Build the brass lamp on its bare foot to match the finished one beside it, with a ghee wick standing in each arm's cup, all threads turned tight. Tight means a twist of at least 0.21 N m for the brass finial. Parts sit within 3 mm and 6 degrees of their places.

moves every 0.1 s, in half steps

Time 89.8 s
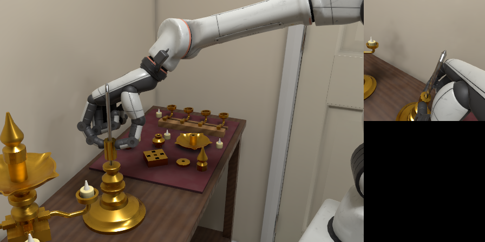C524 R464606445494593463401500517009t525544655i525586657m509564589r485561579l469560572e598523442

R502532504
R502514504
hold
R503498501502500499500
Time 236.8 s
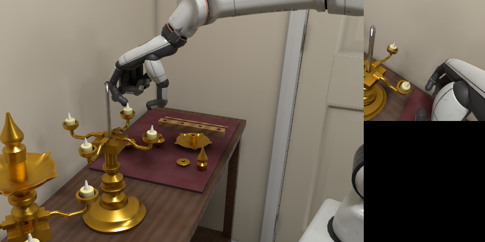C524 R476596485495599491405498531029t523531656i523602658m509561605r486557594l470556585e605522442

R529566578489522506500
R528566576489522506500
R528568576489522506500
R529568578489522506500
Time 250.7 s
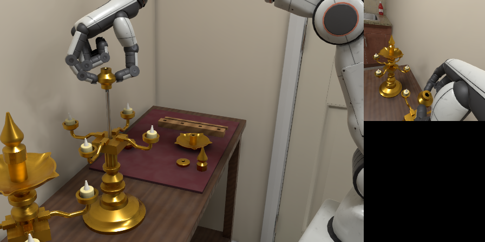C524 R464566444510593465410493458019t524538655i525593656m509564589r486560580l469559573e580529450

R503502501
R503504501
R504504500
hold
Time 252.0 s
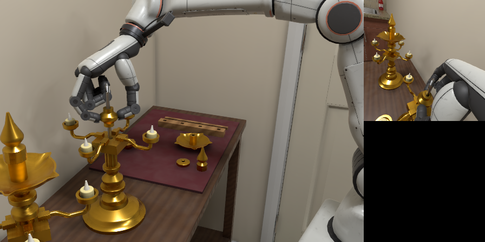C524 R464589445510593465410494457019t525538655i525593657m509564589r486560580l469559573e582529450

R503550501
R503528501
R503510501
hold
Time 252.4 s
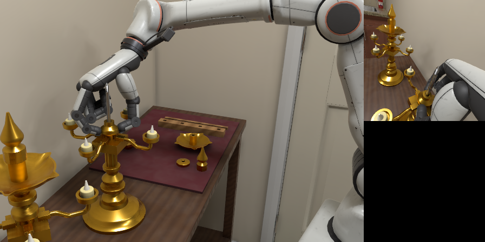C524 R464595445510593465410493457019t525538655i525593657m509564589r486560580l469559573e581529450

hold
Rt501508498i501492497
R503498501t500503499i500497499
R503496501t500499500i500501500
Rt500499500i500501500
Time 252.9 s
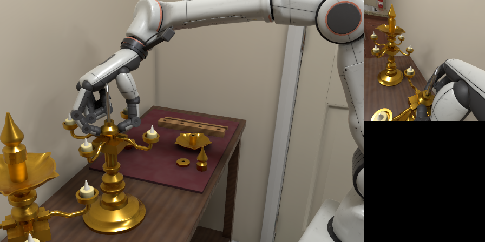C524 R464595445510593465410494457021t525537655i524594657m509564589r486560580l469559573e582529450

R503496501t500498500i500501500
R501492502t500498500i500502500
R498476513t499494501i500506499m500499503r500499502l500499502
R494456522t498494503i499507500m500499508r500496504l500500504
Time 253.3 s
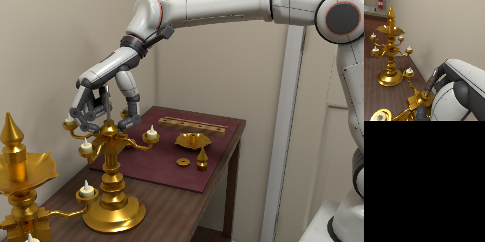C524 R464593446510593465410493457025t524534655i524598657m509564589r486560580l469559573e581529450

R494434522t499497501i499504501m500499508r500498508l500499505
R497422520499502498500i499501501m500500509r500499506l502496505
R507432537m500499508r500500504l501497506
R515454560501504497500m500499507r500500503l500500504
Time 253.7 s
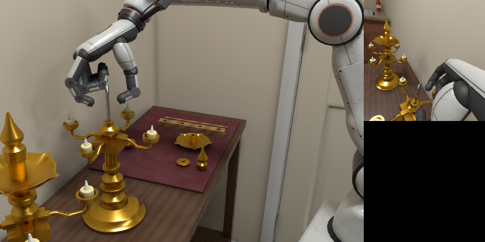C524 R463578452510593465409494458030t523531656i523602658m509563601r486558588l470555580e579530453

R518498579r500500503l500501504
R522534591499504498500m500500502r500500503l501500503
R528552594499504498500r500500503
R536550587r500500503
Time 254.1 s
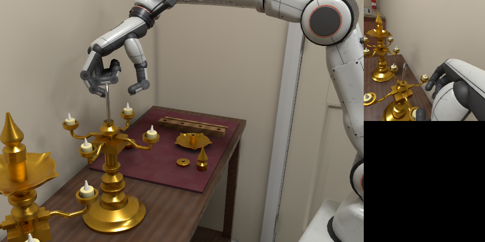C524 R467583470510593465408495461029t523531656i523602658m509562605r486557591l470556584e578532459

R549550582501502497500
R562548576501504497500
R572544566
R582544558503502496500
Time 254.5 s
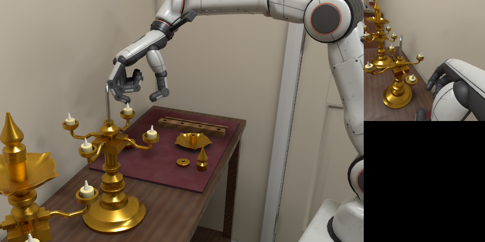C524 R479594487510593464407496464029t523531656i523602658m509562605r486557593l470556584e583531463

R584542550503502496500
R586544544501502497500
R582554542501502497500
R573566538503502496500
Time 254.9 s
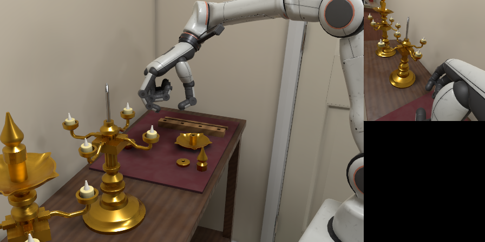C524 R498604497509593464406496466029t523531656i523602658m509562605r486557593l470556584e590529463

R559580529502504495500
R546592523
R531600515501502497500
R518598508501502497500
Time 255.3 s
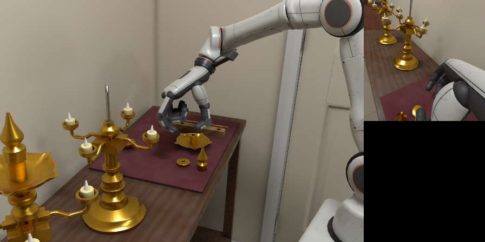C524 R508624503510593464405498468029t523531656i523602658m509562605r486557593l470556584e591530467

R508580502503502496500
R502558499
R501528497
R502506499
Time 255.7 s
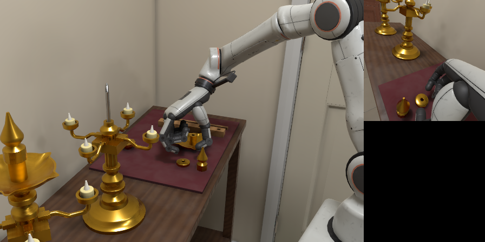C524 R509638503512593464405500469029t523531656i523602658m509562605r486557593l470556584e588532470

hold
hold
hold
hold
R501498497
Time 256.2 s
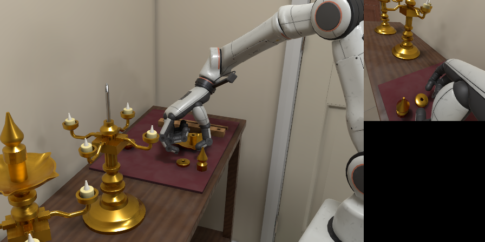C524 R509637503512593465405500469029t523531656i523602658m509562605r486557593l470556584e588532470

hold
hold
hold
R491518491
R480536484
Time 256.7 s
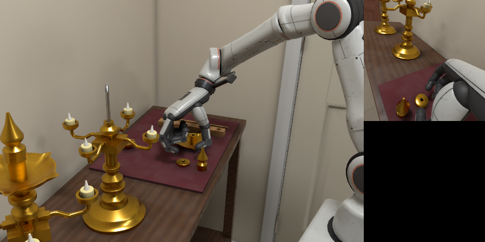C524 R508639502511593465405500469029t523531656i523602658m509562605r486557593l470556584e588532470

R483544486
R494538494
R501522497
R502508499
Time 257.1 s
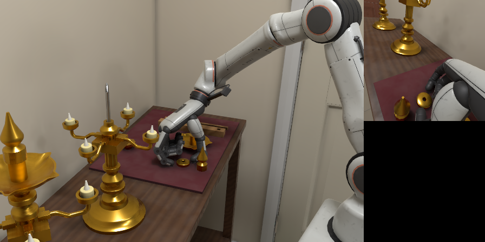C524 R505647500512593464405500469029t524531656i523601657m509562605r486557593l470556584e584534473

Rt499500500
hold
Rt499503499i500498499
R504504498t500508499i501492499
Rt501512499i502489499
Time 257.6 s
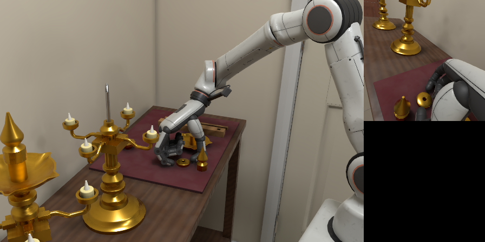C524 R505647500511593465405500469025t524534655i523599656m509562605r486557593l470556584e584534473

R502504499t501512500i502488500
R502504499t500498500i500501500
Rt499502498i500497498m500500498r500500499l500500499
Rt500506497i501493496m500499495r500500496l501500496
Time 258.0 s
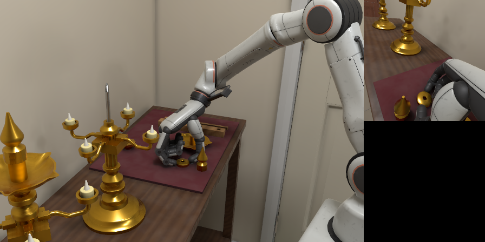C524 R505647500511593465405500469020t525537654i524595656m509562605r486557593l470556584e584534473

Rt500510497i501490496
Rt500509498m500500495r500500496l501501496
Rt500511498i501490497m500500495r500500496l501501496
Rr500500496
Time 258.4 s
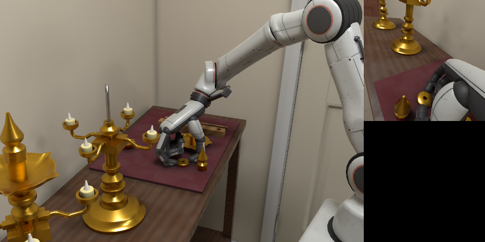C524 R505647500512593465405500469018t525538653i524593655m509562598r486557588l470557579e584534473

Rm500500496r500501496l500501497
Ri502490497m500500496r500501496l500501497
hold
Rm500501496r499501496l500501497
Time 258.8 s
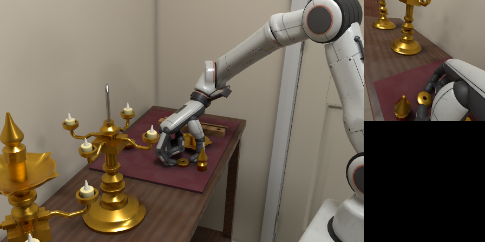C524 R505647500512593465405500469018t525538654i525593656m509562593r486558583l470558575e584534473

hold
hold
R502480499m500502498r500502498l500501499
R502454499500502500500
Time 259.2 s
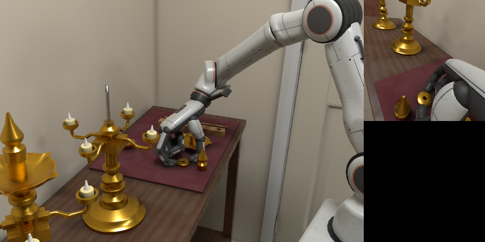C524 R506646500512593465405500469018t524539654i525593656m509563590r486559580l469559573e585534472

R502422499500506500500
R503404496498508501500t501507498i501493497r499502499l500500499
R499398482498508501500t501508498i501491497
R497400465500510500500t501509497i501490496
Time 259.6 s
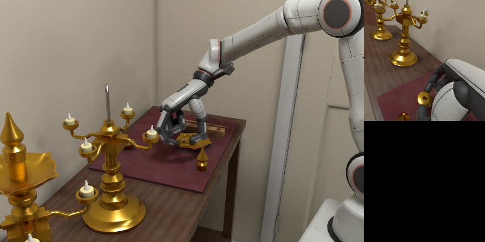C524 R505628499509593464403500475019t524538655i525593656m509564589r485561579l468560572e591529464

R494408447500510500500t501511496i501489496l501500500
R493420433499510498500t502511496
R489422426499510498500
R486422428500510500500
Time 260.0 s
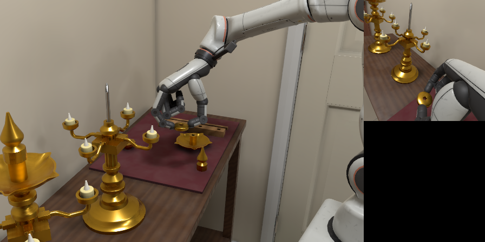C524 R503610485507593464402500483019t524538654i524593656m509564589r485561579l469560572e601524450

R478420430498512501500
R470422432498512501500
R460426440498510501500
R450426445498510501500
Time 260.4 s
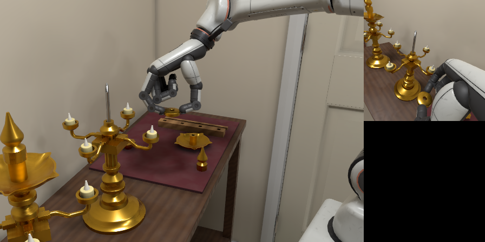C524 R496593471504593463400500491019t524538654i524593656m509564589r485561579l469560572e608522442

R440430453498510501500
R433432457498512501500
R429436461499512503500
R427434462499512503500
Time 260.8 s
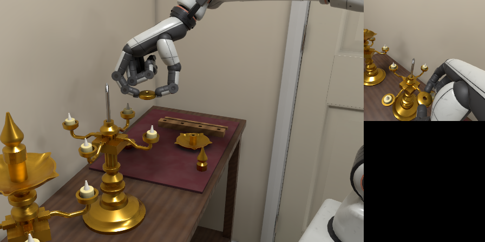C524 R482578461501593463400501500019t524538654i524593656m509564589r485561579l469560572e605522443

R428438464499510503500
R429440466499510503500
R444452472501508502500
R462464480499506503500
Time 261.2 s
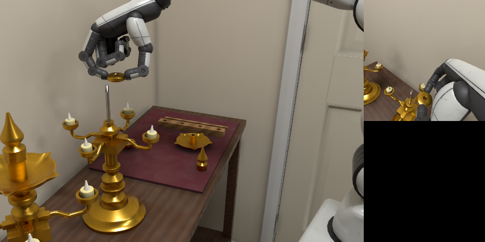C524 R466566454499593463400501506019t524538654i524593656m509564589r485561579l469560572e596524445

R482482492499504503500
hold
hold
hold
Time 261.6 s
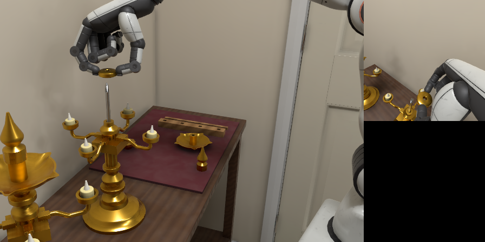C524 R464564453497593463400500508019t524538654i524593656m509564589r485561579l469560572e594524445

hold
R503496501
R504496498
R502496478
R502498458498500501500
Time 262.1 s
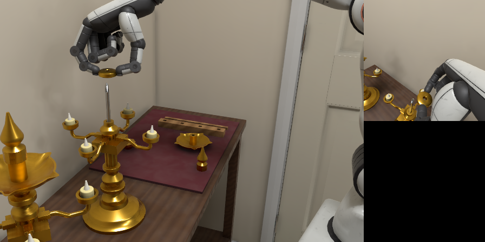C524 R464564451497593463400500508019t524538654i524593656m509564589r485561579l469560572e595524444

R502504462
R504512477
R502516492
R504522498
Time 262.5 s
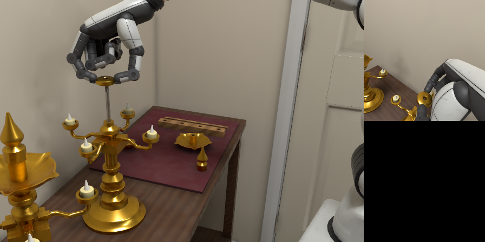C524 R464567445497593462400500508019t524538654i524593656m509564589r485561579l469560572e597524443

R503542501
R501566502
R501576502
R501572502
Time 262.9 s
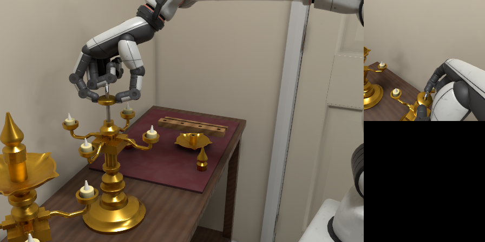C524 R464579445497593462400500508019t524538654i524593656m509564589r485561579l469560572e598523443

R501556502
R501532502
R501512502
hold
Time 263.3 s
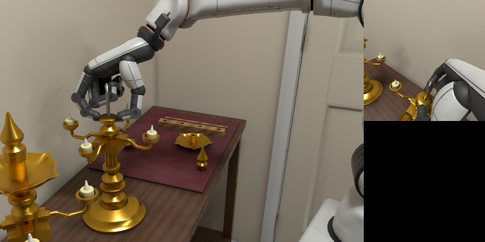C524 R464588445497592462400500508019t524538654i524592656m509564589r485561579l469560572e598523443

hold
Rt500506498i501495498
Rt500499500i500499500l500500501
R500496500i500501500l500500501
Rt500499500i500502500l501500500
R503494501t500499500i500502500l501500500
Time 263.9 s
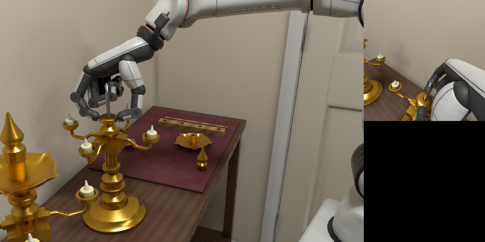C524 R464587445497593462400500508023t524535654i524594656m509564589r485562579l468560572e598523443

R502492504t500498500i500503500
R503478514t500492506i498508504m500498506r501497504l501497503
R505462527499502498500t496493506i498508503m500497510r500498504l501498504
R509440529502506499500t498497503m500497511r500497509l501497508
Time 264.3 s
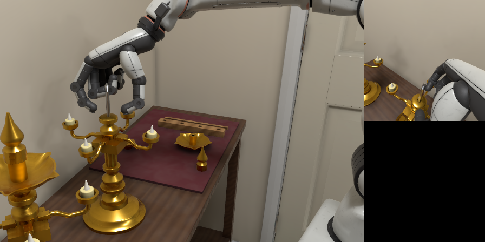C524 R464582449497593462400500510033t522528660i523602660m509562596r486559583l469557575e597524443

R512434530504510498500t499501499m500500509r500499505l501499505
R529468548504514498500m500501506r501496506
R542512573504516498500m500501504r500498505l501500502
R549536585504516498500l501500502
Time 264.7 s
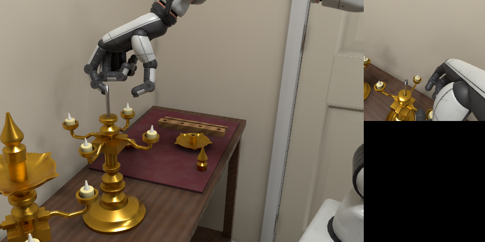C524 R470578461493593465402501520032t523530658i523603659m509562604r486556591l470556581e602523443

R547542586505516497500m500500501l500500502
R540542585505516497500m500500501r500501502l500500503
R530542588505516497500r500501502
R517542593505516497500
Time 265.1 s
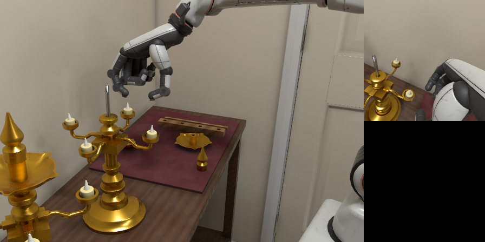C524 R477587480491594468405501532032t522530658i523603659m509562605r486557594l469556584e605522443

R503542594507516496500l501499501
R491540596508516498500
R480538593506516499500
R472540590506516499500
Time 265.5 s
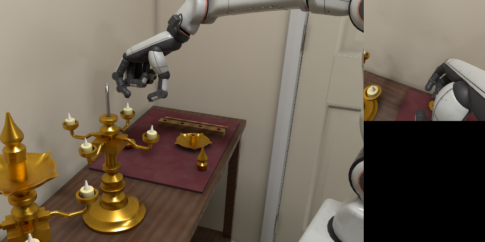C524 R474596501489596473410502543032t522530658i523603659m509562605r486557594l470555584e598524449

R471544589506518499500
R471554582506518499500
R474566573508518498500
R478580560508520498500
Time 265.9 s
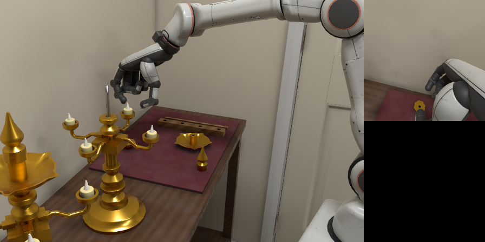C524 R468609518488597478416502554032t522530658i523603659m509562605r486557594l470555584e588528457

R484588543507520501500
R491596525507518501500
R495596512508518498500
R498580501506514499500
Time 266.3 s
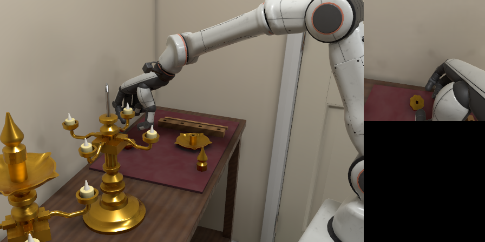C524 R466629524487598483424502565032t522530658i523603659m509562605r486557594l470555585e582531461

R499554498505508502500
R501528497
hold
hold
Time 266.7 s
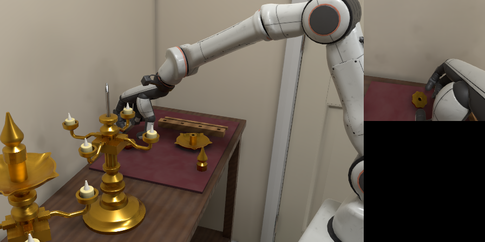C524 R466634524486598485426500567032t522530658i523603659m509562605r486557594l470555585e580532462

hold
R500504500500510500500
R496506502500518500500
R495508503500524500500
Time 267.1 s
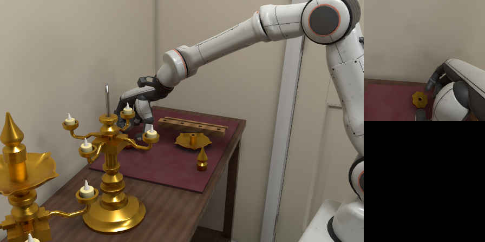C524 R465636524484598486432500573032t522530658i523603659m509562605r486557594l470555585e580532461

R495508503502528499500
R495510503502528499500
R495510503502528499500
R495512503500528500500
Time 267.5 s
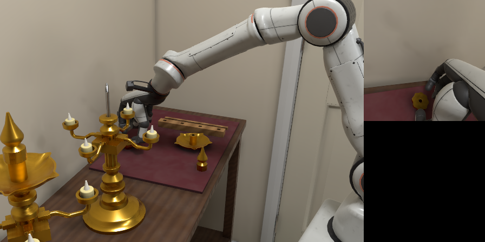C524 R463638525482598489449500586032t522530658i523603659m509562605r486557594l470555585e577533460

R495516503500526500500
R496526502502516499500
R498530501502508499500
R502522499
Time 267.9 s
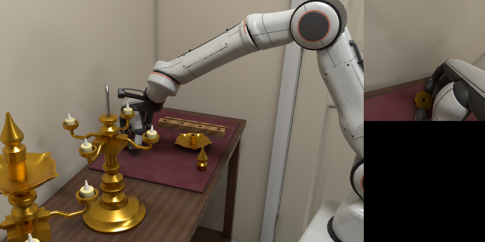C524 R462644526481598491459500591032t522530658i523603659m509562605r486557594l470555585e573535460

hold
hold
hold
R500502500t501503497i501497497
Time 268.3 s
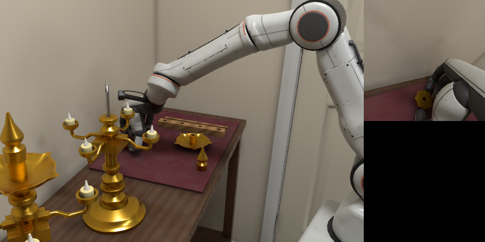C524 R462644525481598492459500591032t522530658i523603659m509562605r486557594l470555585e573535460

R500506500t502509497i502492497
Rt502512497i502488498
Rt499498501i501490499
Rt499498501i500498499
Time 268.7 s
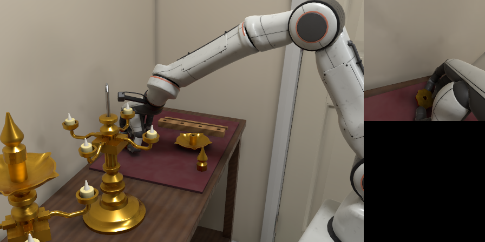C524 R462645525481598492459500591025t523532657i524596658m509562605r486557594l470555585e573535460

Rt500502500i501497497m500500497r500501497l500501497
Rt501509498i501496497m500499495r500500496l501501496
Ri501494497r500500496
Rt501509496i501493498m500500495r500500496l501501496
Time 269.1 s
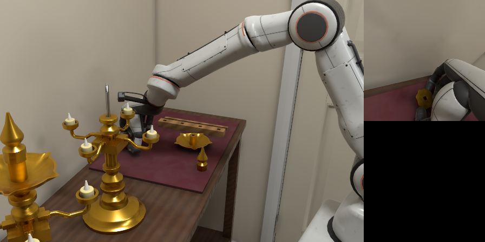C524 R462645525481598491459500591023t523534657i524596656m509561601r486557590l470556581e573535460

Rm500500495r500500496
Rr500500496l501501497
Rt501507497m500500496r500501496l500501497
Rm500500496r500501496l500501497
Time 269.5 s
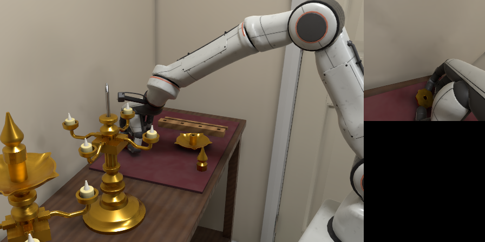C524 R462645525481598492459500591023t523534655i524596656m509562595r486557585l470558576e573535460

hold
Rm500501496r500501496l500501497
hold
hold
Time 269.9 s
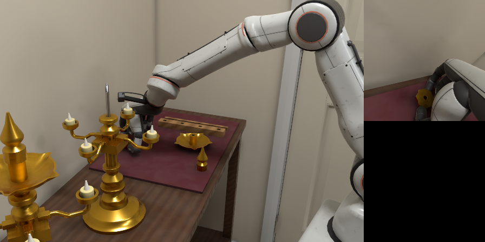C524 R462645525481598492459500591024t523534655i524596656m509563590r486558581l469559573e573535460

Rm500502498r499502498l500501499
hold
R503496501
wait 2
R502474499500498500500
R502446499500496500500
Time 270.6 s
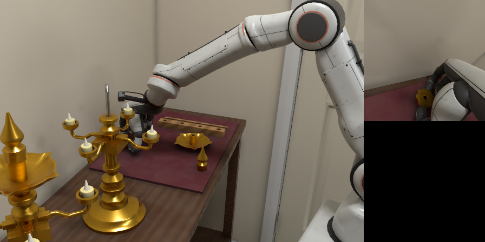C524 R462644525481598491458500591025t523534655i524596656m509564589r486560580l469560572e573535460

R500418500500488500500
R503406496500480500500
R501398481498474501500
R502402462498472501500
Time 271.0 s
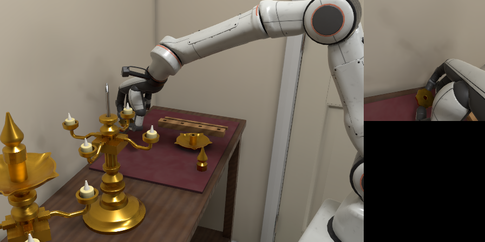C524 R462625524482598489447500585025t524534655i524596656m509564589r486560580l469560572e580531457

R502410440500470500500
R505422425500472500500
R503430418497474499500
R503430418497472499500
